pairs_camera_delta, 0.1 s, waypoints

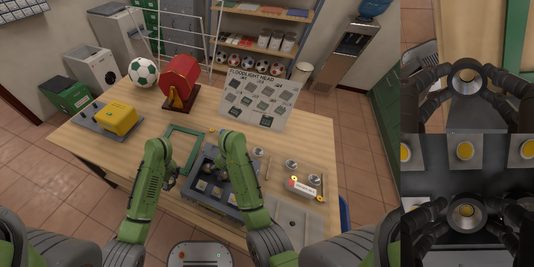R 107 186 744, 0 62 78, -91 -32 25, 49, tips 19 -33 146, 18 32 146, -18 33 146, -18 -34 146. L -138 209 733, 0 62 79, 41 -72 56, 36, tips 19 26 146, 18 -26 146, -18 -26 146, -18 26 146. Base. Head 0 52. Camera 789, 0 -62 -78

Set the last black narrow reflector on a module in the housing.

R: rotation rx=-0.1 ry=-0.3 rz=+0.1 grip=+5 thumb thumb_x=+0 thumb_y=-2 thumb_z=+0 index index_x=+0 index_y=+3 index_z=+0 middle middle_x=+0 middle_y=+2 middle_z=+0 ring ring_x=+0 ring_y=-2 ring_z=+0 | L: position x=+2 y=-2 z=-3 rotation rx=+0.0 ry=+0.2 rz=-0.2 grip=-15 thumb thumb_x=+0 thumb_y=-6 thumb_z=-2 index index_x=+0 index_y=+11 index_z=-3 middle middle_x=+0 middle_y=+10 middle_z=-3 ring ring_x=+0 ring_y=-11 ring_z=-3 | base forward=+0 left=+0 turn_left=+0.0 | head pan=+0.1 tilt=-0.2
